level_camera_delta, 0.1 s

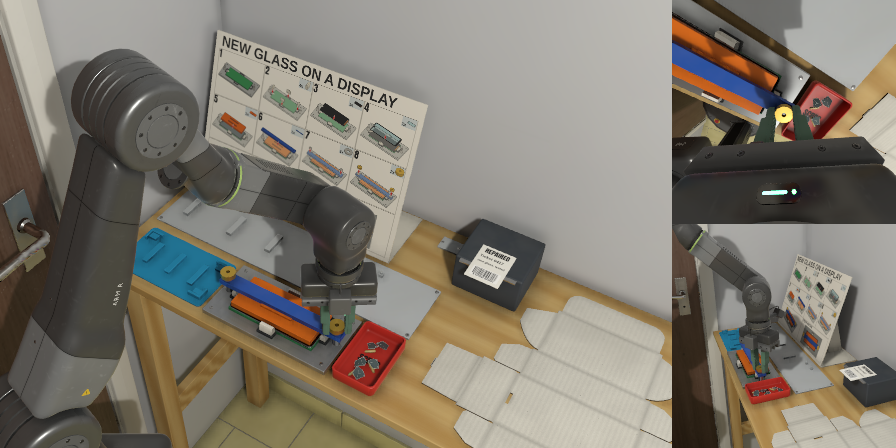R 24 999 807, 0 100 0, 100 0 6, 23. Camera 1051, 2 69 72, 100 -2 0

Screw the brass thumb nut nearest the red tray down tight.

R499500502500558500491
